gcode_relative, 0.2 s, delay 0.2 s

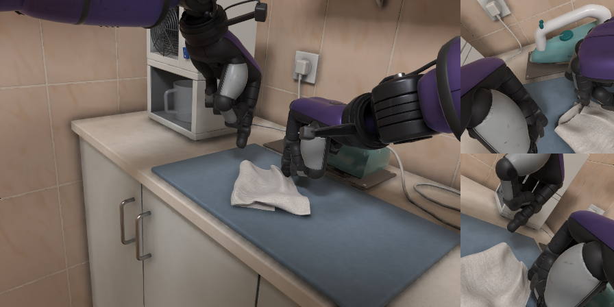R 944 -345 873, 36 21 -91, 88 25 41, 0, tips 37 77 141, 30 83 218, 11 76 130, -17 70 116, -39 68 105. L 972 -231 924, -14 -9 -99, -93 36 10, 0, tips 36 -77 140, 30 -84 218, 11 -76 130, -18 -70 116, -39 -68 105. Camera 169 -255 1204, 93 5 -37, 8 -99 7

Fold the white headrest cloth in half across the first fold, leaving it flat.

T1 G91 G1 X-2.8 Y-6.7 Z-0.2
T2 G91 G1 X0.0 Y0.0 Z0.0 A0.0 B0.0 C0.0 S0.3
